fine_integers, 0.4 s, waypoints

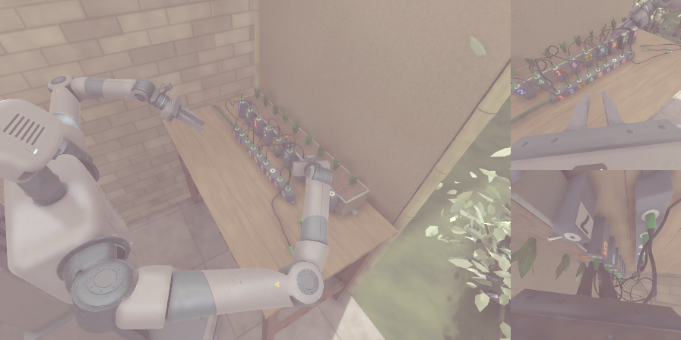R 831 -41 128, 49 71 -52, -83 56 -1, 12. L 552 321 215, 61 -42 -67, -57 -82 0, 30. Base. Camera 219 -554 885, 40 56 -73, 81 -59 -1
83105,-4122,12839,-10153,19132,5641,1198,55177,32104,21498,25449,-7869,11351,3034,0,0,0

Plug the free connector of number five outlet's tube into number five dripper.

82965,-4026,10868,-9970,19630,5441,0,55300,32059,21473,25538,-7760,11427,3034,12,3,2
